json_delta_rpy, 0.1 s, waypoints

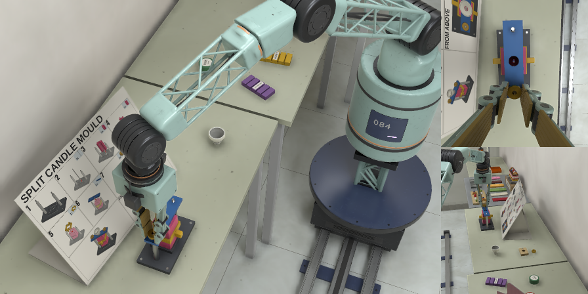R 935 -466 146, 0 0 -100, 16 99 0, 26. Base. Camera 1635 -8 1419, -61 -24 -76, -37 93 0

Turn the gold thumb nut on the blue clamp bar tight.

{"arm": {"position": {"x": 0.9, "y": 0.8, "z": 0.5}, "rotation": {"roll": 0.0, "pitch": 0.0, "yaw": -7.3}, "grip": 0.20}}
